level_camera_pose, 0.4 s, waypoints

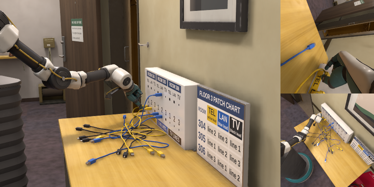R -10 428 1866, 60 79 15, -25 0 97, 7, tips 16 31 124, 17 63 125, 7 44 68, -10 41 61, -21 40 55. Base. Camera 496, 0 19 98, 100 2 0
R498607717560579515475500597007t500500500i500500500m500500500r500500500l500500500 B500500500

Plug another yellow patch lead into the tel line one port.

R498607717560578515475500597003t499503500i499497500m499500506r500499505l501499505
